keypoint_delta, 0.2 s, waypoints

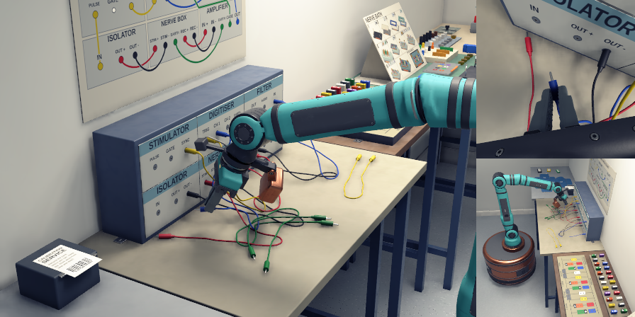R -76 688 1397, -45 88 15, -5 -19 98, 10. Camera 760, -1 38 93, 100 2 0

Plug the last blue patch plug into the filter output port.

R560447487505500510513508490
